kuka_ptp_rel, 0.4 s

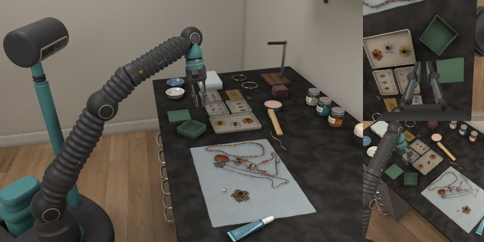R joints -63 32 38 -16 111 -70, 382 504 80, 22 -13 -97, -78 -62 -9, 14. Torso joints 100. Camera 996 -375 616, -54 68 -49, 80 60 -5

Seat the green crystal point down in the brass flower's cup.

PTP_REL {A1 -4.99, A2 3.89, A3 -1.30, A4 -12.49, A5 -6.13, A6 -20.91}
